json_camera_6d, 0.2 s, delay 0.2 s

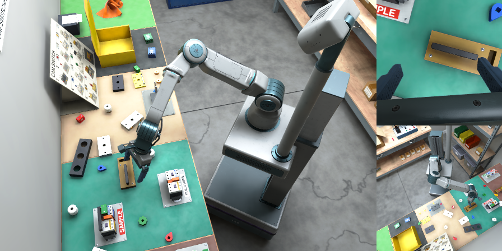R -227 178 1300, -35 71 61, -55 -68 48, 110. Base. Camera 1263, 0 -57 -82
{"arm": {"position": [-0.227, 0.178, 1.300], "rotation": [-0.757, 0.168, -0.632, -0.550, -0.685, 0.478], "gripper": 0.110}, "base": [0.000, 0.000, 0.000]}

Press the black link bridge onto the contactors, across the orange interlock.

{"arm": {"position": [-0.268, 0.185, 1.321], "rotation": [-0.875, -0.054, -0.481, -0.254, -0.794, 0.552], "gripper": 0.110}, "base": [0.000, 0.000, 0.000]}
